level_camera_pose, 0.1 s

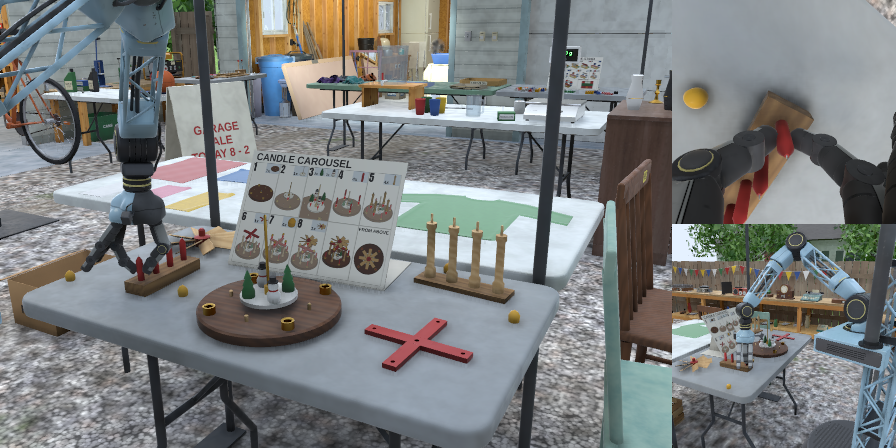R -449 513 1338, -7 100 -1, -100 -7 2, 9, tips 0 -18 175, 30 109 170, 0 15 177, -30 109 170. Base. Camera 578, 0 30 95, 100 1 0
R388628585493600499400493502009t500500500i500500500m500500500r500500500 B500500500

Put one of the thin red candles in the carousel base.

R388625584493600499400493502000t500511495m500482492
